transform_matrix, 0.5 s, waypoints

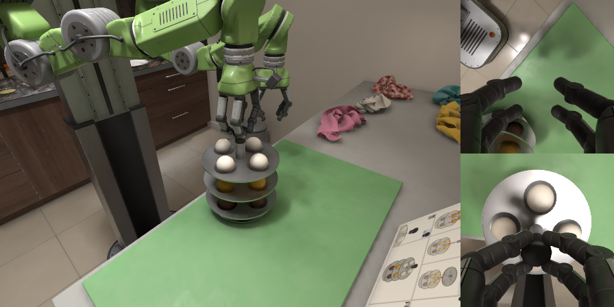R 520 68 243, 0 -1 -100, 17 -99 1, 9, tips 20 -12 144, 18 13 144, -18 12 144, -18 -13 145. L 450 296 182, 0 0 -100, 76 65 0, 35, tips 19 26 147, 18 -25 146, -18 -25 147, -18 25 147. Base. Camera 852 -306 503, -59 60 -55, 73 68 -3
right matrix: 0.986 0.167 0.001 0.520 0.167 -0.986 -0.007 0.068 0.000 0.008 -1.000 0.243; gripper: 0.009; thumb: 0.020 -0.012 0.144; index: 0.018 0.013 0.144; middle: -0.018 0.012 0.144; ring: -0.018 -0.013 0.145
left matrix: -0.649 0.761 0.001 0.450 0.761 0.649 0.000 0.296 -0.001 0.000 -1.000 0.182; gripper: 0.035; thumb: 0.019 0.026 0.147; index: 0.018 -0.025 0.146; middle: -0.018 -0.025 0.147; ring: -0.018 0.025 0.147
base: 0.000 0.000 0.000

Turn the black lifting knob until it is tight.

right matrix: 0.779 0.627 0.000 0.520 0.627 -0.779 -0.001 0.068 -0.001 0.001 -1.000 0.244; gripper: 0.032; thumb: 0.018 -0.024 0.146; index: 0.018 0.024 0.146; middle: -0.018 0.024 0.147; ring: -0.018 -0.024 0.146
left matrix: -0.649 0.761 0.001 0.450 0.761 0.649 -0.001 0.296 -0.001 0.000 -1.000 0.182; gripper: 0.036; thumb: 0.019 0.025 0.147; index: 0.018 -0.025 0.147; middle: -0.018 -0.024 0.147
